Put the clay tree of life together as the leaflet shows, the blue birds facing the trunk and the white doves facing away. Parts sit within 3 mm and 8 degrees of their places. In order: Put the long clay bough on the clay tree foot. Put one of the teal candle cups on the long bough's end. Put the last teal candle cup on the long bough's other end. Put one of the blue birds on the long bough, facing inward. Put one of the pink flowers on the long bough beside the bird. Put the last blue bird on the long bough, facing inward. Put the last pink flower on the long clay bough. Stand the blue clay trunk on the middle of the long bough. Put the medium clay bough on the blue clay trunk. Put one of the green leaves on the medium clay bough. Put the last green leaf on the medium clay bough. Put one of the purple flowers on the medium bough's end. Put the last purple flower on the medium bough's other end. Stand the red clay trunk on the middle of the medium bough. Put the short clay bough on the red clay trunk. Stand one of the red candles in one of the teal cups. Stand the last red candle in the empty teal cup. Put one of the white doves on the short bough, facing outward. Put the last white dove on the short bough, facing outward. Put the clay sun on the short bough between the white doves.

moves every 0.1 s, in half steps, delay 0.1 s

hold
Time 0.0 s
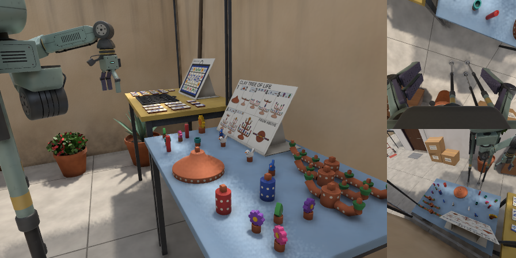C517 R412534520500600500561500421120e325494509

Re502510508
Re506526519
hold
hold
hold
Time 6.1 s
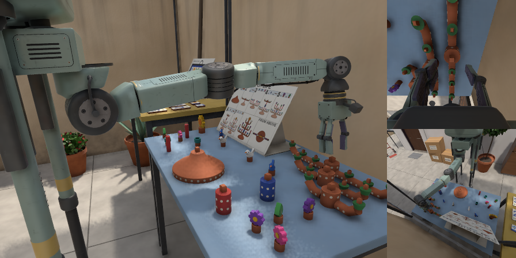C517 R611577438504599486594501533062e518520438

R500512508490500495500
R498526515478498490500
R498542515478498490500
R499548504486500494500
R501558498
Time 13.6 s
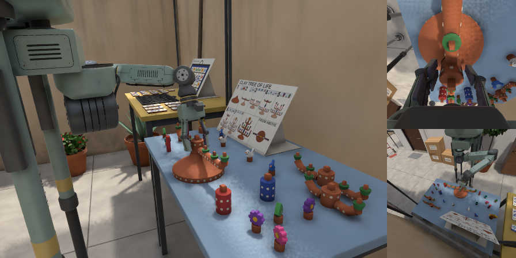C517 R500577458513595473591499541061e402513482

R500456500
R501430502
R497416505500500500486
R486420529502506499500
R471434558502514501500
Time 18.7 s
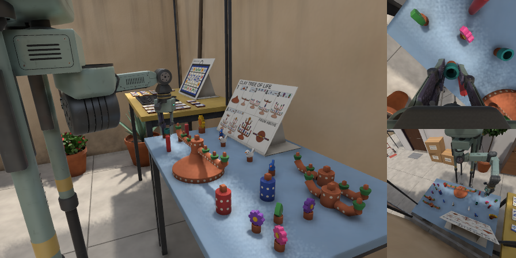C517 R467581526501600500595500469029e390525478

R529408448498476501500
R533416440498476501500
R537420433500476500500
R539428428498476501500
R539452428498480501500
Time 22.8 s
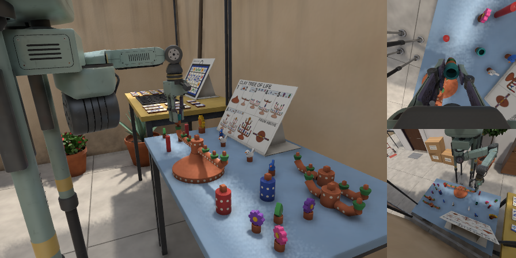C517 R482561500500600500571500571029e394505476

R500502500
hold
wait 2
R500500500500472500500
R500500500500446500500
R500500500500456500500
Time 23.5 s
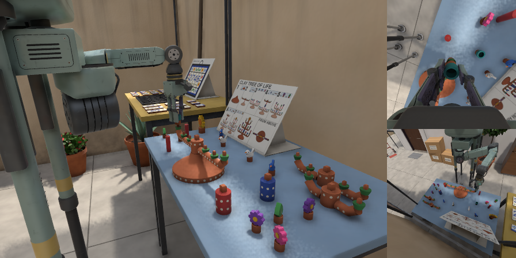C517 R482561500500600500564500577029e394503476

hold
hold
hold
R500500500500472500500
R500500500500446500500
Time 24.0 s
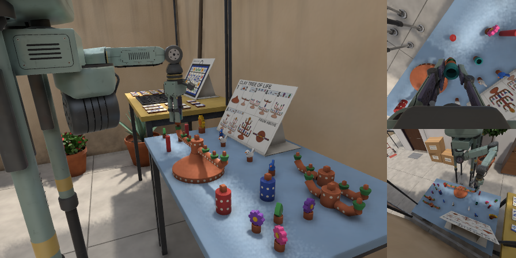C517 R482561500500600500548500588029e395501475

R500500500500458500500
R500500500500484500500
hold
hold
R500500500500472500500e499508502
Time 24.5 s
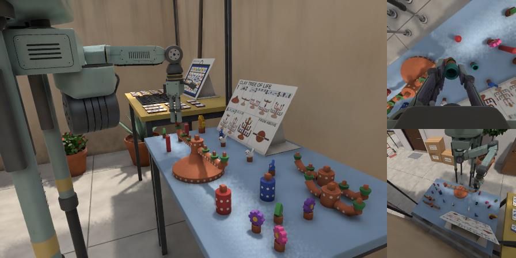C517 R482561499500600500523500597029e395499474

R500500500500448500500e497516505
R500500500500458500500
hold
hold
hold
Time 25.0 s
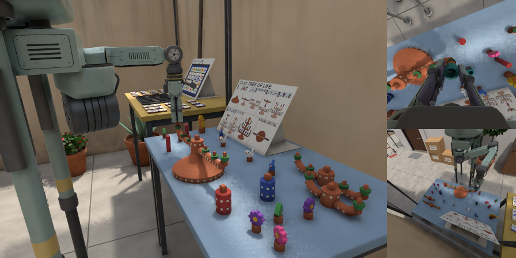C517 R482561499500600500499500600029e395501475

R501500502500468500500
R501500502500444500500
R502500501501454498500
hold
hold
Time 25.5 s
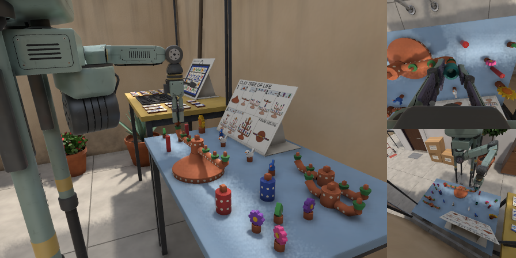C517 R482561499500600500475500597029e395499474

hold
R501484502
R501468502e501504502
R501464502e499512504
R499468504e502514506
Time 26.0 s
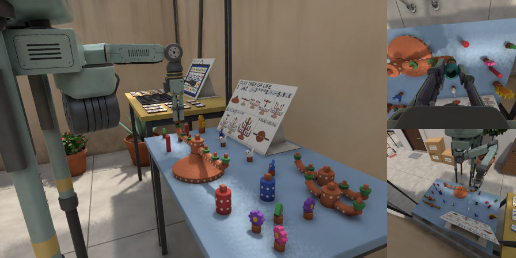C517 R482558499500600500474500597028e395499474

R498478507
hold
R498488507
hold
R498490507502498501500
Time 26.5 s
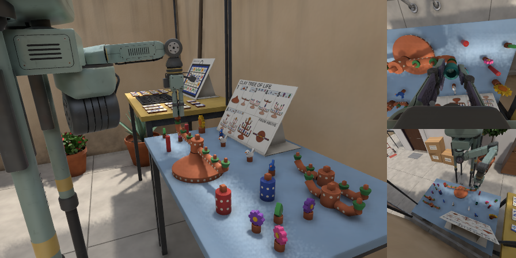C517 R482555499500600499474501597028e395501475

R498492507502512501500
R498492507502526499500
R498492507504536499500
R498494507504538499500
R497496505502540499500
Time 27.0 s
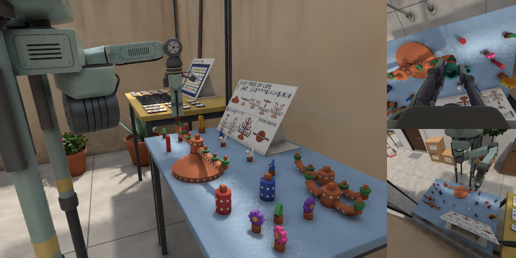C517 R482554500500600500494500600028e395503476

R498502501500540500500
R500502500498540501500
R500500500498540501500
R501500502500540500500
R501500502500540500500
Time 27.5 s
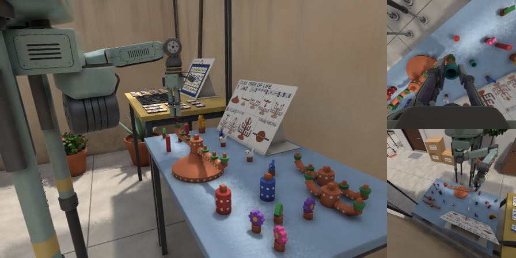C517 R482554500501600499530501595028e395506477

R500500500500540500500
R500502500500538500500
R500502500500538500500
R498500501500540500500
R499500502500540500500e500500500
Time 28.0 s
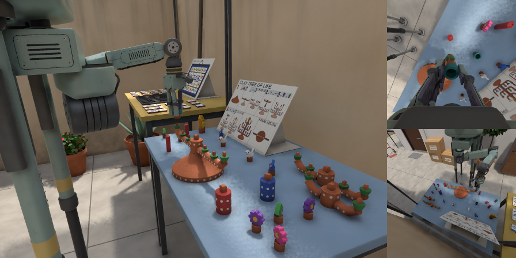C517 R482555500500600499559500581028e395509478

R501500502500538500500e501482496
R501500502500538500500e501482496
R500500500500540500500
R498502501500540500500
R500502500500538500500
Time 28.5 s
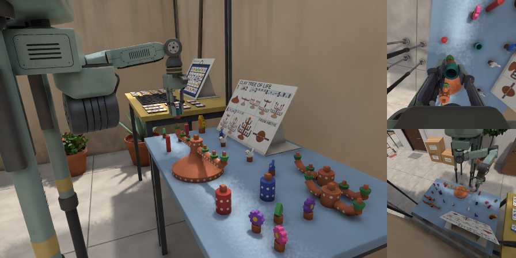C517 R482555501500600499586500551028e395508478

R500502500498538501500
R501500502498540501500
R501500502500540500500e498482494
R501500502500538500500e495474491
R498500501500540500500
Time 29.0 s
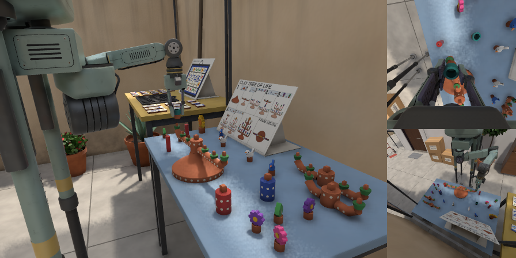C517 R482555501499600499598501518028e396509478

R499502502499536498500
R501510502500522500500
R500516500500508500500
R500514500
R500510500
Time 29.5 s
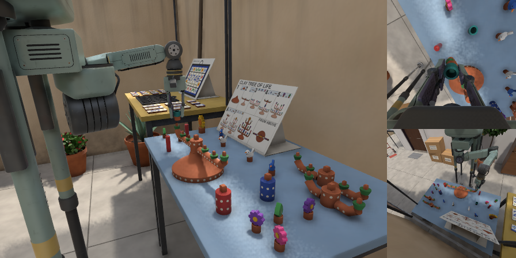C517 R481558501500600498600500496028e396510478

R500508500
R500506500
hold
hold
hold
R500500500500472500500
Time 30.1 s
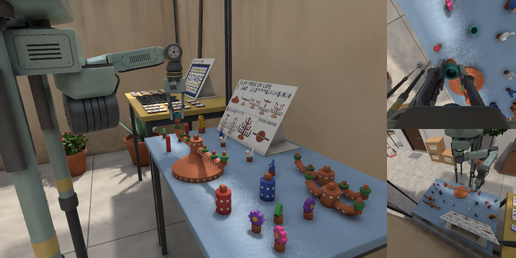C517 R481559501500600499600500497028e395511478

R498500501500446500500
R498500501500460500500
R500500500500484500500
hold
hold
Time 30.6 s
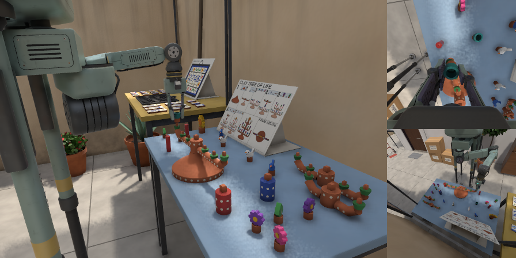C517 R481559501500600498597500522028e395509478

R500498500500472500500
R500498500500446500500
R498500499500458500500
R498500499500484500500
R500500500
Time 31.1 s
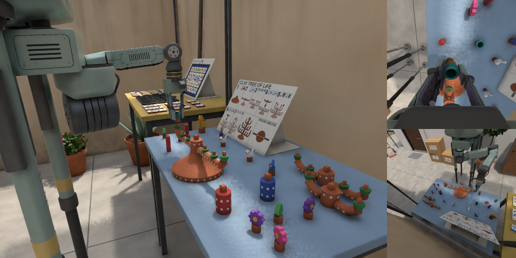C517 R481559501500600498589501546028e395507477

hold
R500500500500496500500
R500500500500472500500
R500500500500450500500
R500500500500460500500
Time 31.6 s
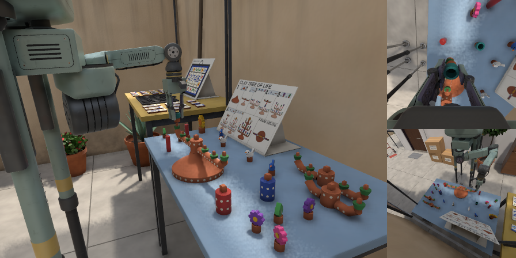C517 R481559501500600498584501554028e394506477

hold
hold
hold
R500500500500470500500
R499500498500446500500
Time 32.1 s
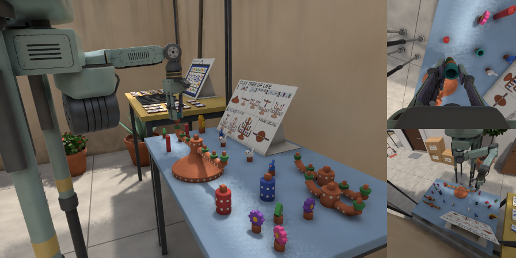C517 R481559501501600498573501568028e394505476

R498500499500460500500
R498500501
hold
hold
R499500498500470500500e500482494
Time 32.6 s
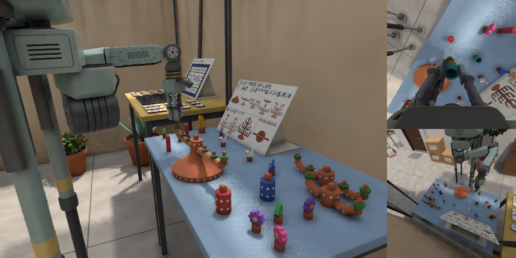C517 R481559501501600499553501585028e394503475

R499500498500446500500
R500498500502460499500
hold
R500500500500498500500
hold
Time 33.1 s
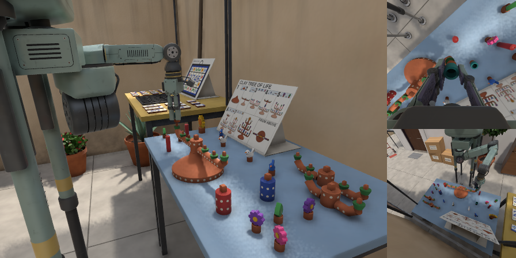C517 R481559501501600500530500595028e394499474

R500500500500494500500
R500500500500470500500e499510502
R499500498500450500500e497518505
R500500500500462500500
R500498500500486500500
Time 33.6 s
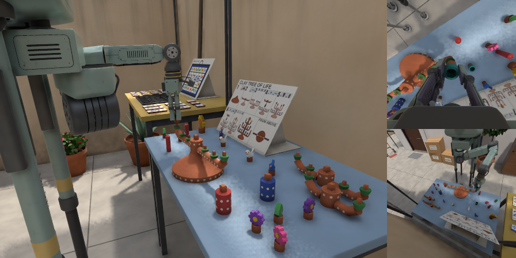C517 R481559501502600500510500600028e394501474

R500500500
hold
hold
hold
R500500500500470500500
R500500500500446500500
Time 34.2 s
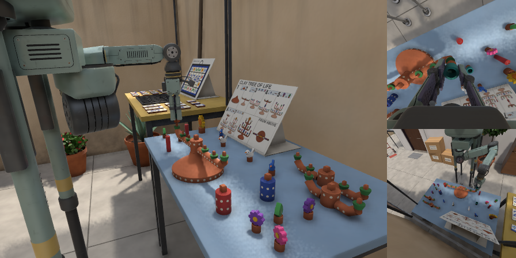C517 R481559501502600500504500600028e394501474

R499498498500460500500
hold
R500500500500498500500
hold
R500498500
R500484500
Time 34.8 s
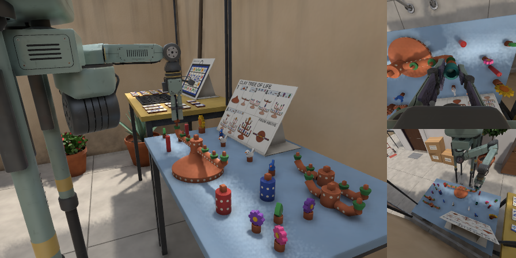C517 R481559501501600500478500597028e394498473

R500470500
R500466500e502496499
R500472500e501506504
R500484500e501508504
hold
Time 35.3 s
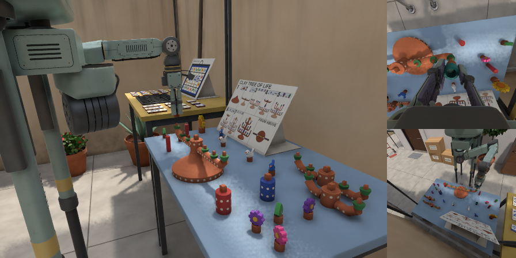C517 R481553501502600500478500598028e394498473

hold
hold
R500502500500516500500
R500506500500530500500
R500506500500536500500
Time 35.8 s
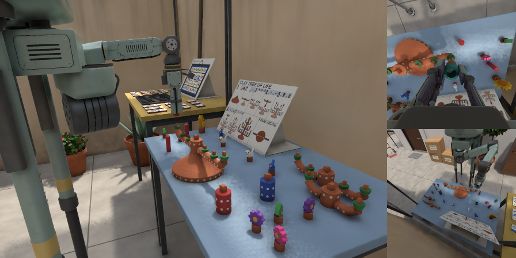C517 R481552501501600500485500599028e394498474

R500504500500538500500
R499502498500540500500
R499502498498538501500
R500504500498538501500
R501504502499538498500
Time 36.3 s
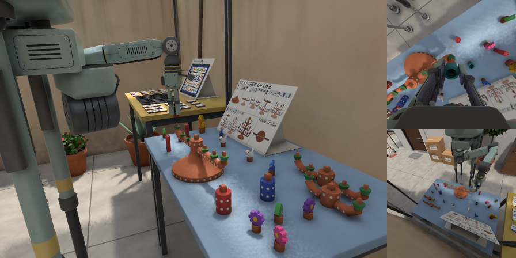C517 R481553500501600499520501598028e394503475

R500504500499538498500
R500502500500538500500
R500502500500538500500
R500502500500538500500
R499504498500538500500
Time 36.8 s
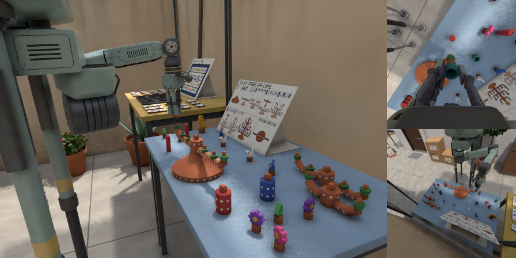C517 R481554501502600498552501585028e394507477

R500504500500538500500
R500504500500538500500
R500502500500538500500
R500502500500538500500e502500501
R500502500498538501500e501480496
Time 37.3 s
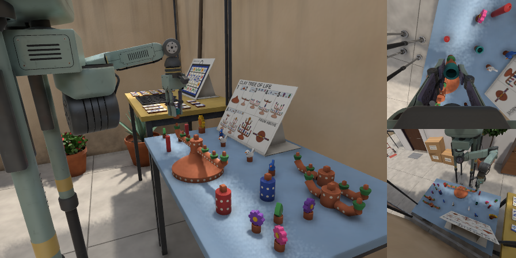C517 R481555500501600498579501562028e394510478

R500504500498538501500
R498502501500538500500
R500502500500538500500e501506502
R500502500500538500500
R500504500500538500500
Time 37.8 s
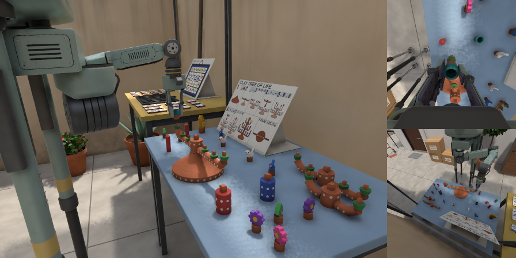C517 R481556500500600497595501530028e395509478

R500504500499538498500
R499504498500538500500e500500500
R499506498500534500500e498480494
R500512500500522500500
R500516500e497494497
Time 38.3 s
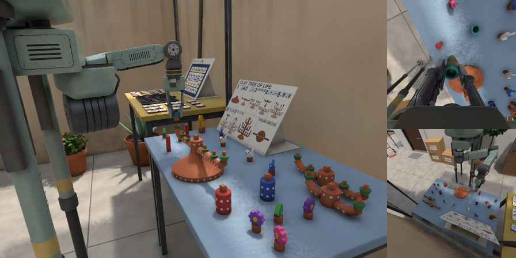C517 R481557500499600497600501500028e395509478

R500516500
R500510500
R500506500
R500506500
hold
